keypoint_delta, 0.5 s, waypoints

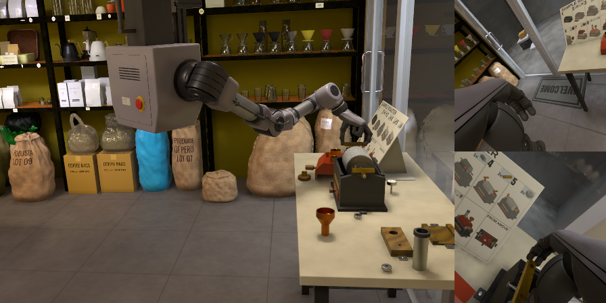R 481 474 1726, 0 100 0, 99 0 -13, 71, tips 15 3 124, 24 89 125, 5 88 125, -12 43 55, -28 40 51. L -144 317 2088, 0 100 -1, -75 -1 -66, 40, tips 15 -19 124, 23 -74 125, 5 -75 126, -13 -75 122, -34 -75 109. Base. Camera 662, -1 27 96, 100 5 0

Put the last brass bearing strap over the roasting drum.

R500512500514500497486500503t501513500i499493500m500494499r500499501l500500500 L500500500497500497503499504t500501500i500500500m500499500r500500500l500500500 B500500500
